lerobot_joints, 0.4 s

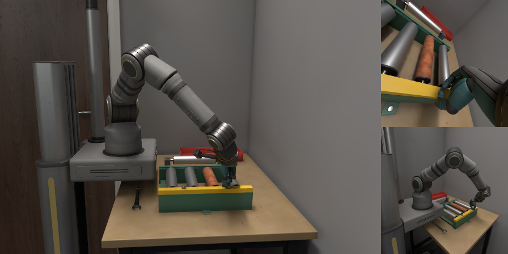R joints 72 46 36 100 15 49 -113, 410 -190 78, 1 0 -100, 52 85 0, 4, tips 15 26 91, 15 47 92, 5 38 54. Torso joints 581. Base. Camera 207 -1098 465, 9 97 -21, 100 -9 1
{"j1.pos": 72.4, "j2.pos": 46.4, "j3.pos": 36.0, "j4.pos": 100.1, "j5.pos": 14.7, "j6.pos": 49.2, "j7.pos": -113.2, "grip.pos": 5, "thumb_x.pos": 15.1, "thumb_y.pos": 25.9, "thumb_z.pos": 91.2, "index_x.pos": 15.4, "index_y.pos": 46.9, "index_z.pos": 92.2, "middle_x.pos": 5.1, "middle_y.pos": 38.0, "middle_z.pos": 54.0, "t1.pos": 580.5, "forward.pos": 0.0, "left.pos": 0.0, "turn_left.pos": 0.0}

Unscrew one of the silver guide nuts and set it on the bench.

{"j1.pos": 55.5, "j2.pos": 60.5, "j3.pos": 36.0, "j4.pos": 73.4, "j5.pos": -13.5, "j6.pos": 87.0, "j7.pos": -144.9, "grip.pos": 0, "thumb_x.pos": 17.8, "thumb_y.pos": 45.0, "thumb_z.pos": 80.1, "index_x.pos": 19.2, "index_y.pos": 31.7, "index_z.pos": 82.0, "middle_x.pos": 5.1, "middle_y.pos": 37.8, "middle_z.pos": 53.3, "t1.pos": 580.4, "forward.pos": 0.1, "left.pos": 0.0, "turn_left.pos": 0.0}
